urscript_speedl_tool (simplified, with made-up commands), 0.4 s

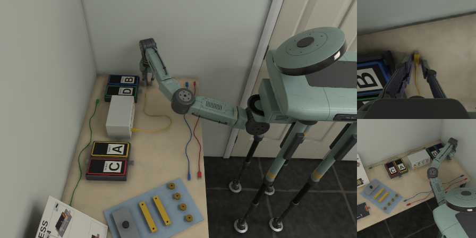R -110 1109 1220, 0 100 0, 99 0 -17, 24. Base. Camera 1983, 4 76 65, 100 -5 0

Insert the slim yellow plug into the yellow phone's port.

speedl(in_tool([-0.001, 0.000, 0.015, 0.00, 0.02, 0.00]), a=5)
rq_move(204)
set_base([0.000, 0.000, 0.000])
